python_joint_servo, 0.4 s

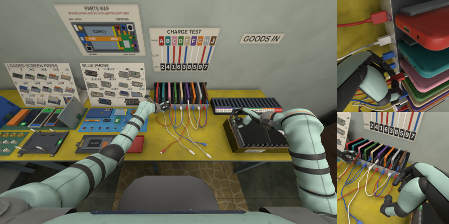R joints -1 39 17 129 93 -94 60, 377 -287 1017, 1 57 -82, 100 -3 0, 14, tips 14 21 91, 14 58 92, 5 37 62. L joints 38 1 -11 56 69 -54 139, 609 -21 885, 56 -82 9, -3 9 100, 2, tips 13 -28 90, 15 -48 92, 6 -38 52. Torso joints 319. Base. Head 0 49. Camera 97 -2 1442, 62 0 -79, 0 -100 0
right.servo_j([-0.024, 0.673, 0.298, 2.252, 1.624, -1.640, 1.052])
right.gripper.move(0.014)
right.move_thumb(0.014, 0.021, 0.091)
right.move_index(0.014, 0.058, 0.092)
right.move_middle(0.005, 0.037, 0.062)
left.servo_j([0.663, 0.018, -0.197, 0.983, 1.213, -0.941, 2.425])
left.gripper.move(0.002)
left.move_thumb(0.013, -0.028, 0.090)
left.move_index(0.015, -0.048, 0.092)
left.move_middle(0.006, -0.038, 0.052)
torso.move(0.319)
base.move(0.000, 0.000, 0.000)
head.move(-0.003, 0.850)

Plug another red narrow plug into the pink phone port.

right.servo_j([-0.022, 0.673, 0.297, 2.250, 1.624, -1.640, 1.052])
right.move_middle(0.006, 0.037, 0.062)
left.servo_j([0.738, 0.044, -0.193, 0.929, 1.288, -1.114, 2.591])
left.gripper.move(0.000)
left.move_thumb(0.017, -0.043, 0.082)
left.move_index(0.019, -0.034, 0.083)
